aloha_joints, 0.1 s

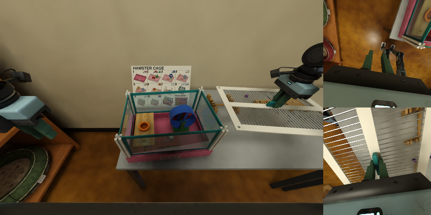R joints 128 64 -102 77 96 -93 -73, 527 -503 1024, 0 0 -100, 100 -8 0, 12. L joints 125 75 -78 132 108 -105 59, 339 329 1083, 0 0 -100, 0 -100 0, 24. Torso joints 438. Base. Head 0 45. Camera 178 -1 1351, 71 0 -71, 0 -100 0
[2.181, 1.315, -1.365, 2.297, 1.888, -1.835, 1.031, 0.21, 2.242, 1.118, -1.781, 1.342, 1.676, -1.631, -1.272, 0.11, 0.438, 0.000, 0.000, 0.000, 0.001, 0.787]

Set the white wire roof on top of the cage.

[2.180, 1.317, -1.366, 2.298, 1.887, -1.833, 1.030, 0.21, 2.309, 1.080, -1.759, 1.390, 1.705, -1.710, -1.198, 0.01, 0.438, 0.000, 0.000, 0.000, -0.001, 0.787]
